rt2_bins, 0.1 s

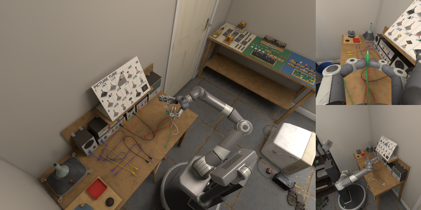R 483 -86 337, 35 88 -31, 94 -32 13, 4, tips 0 -16 158, 30 126 156, 0 10 161, -30 126 155. Camera 117 593 1460, 33 -49 -81, -77 -63 7

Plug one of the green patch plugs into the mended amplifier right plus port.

0 130 125 147 136 124 120 255 128 128 128 128 128 128 128 128 128 128 128 128
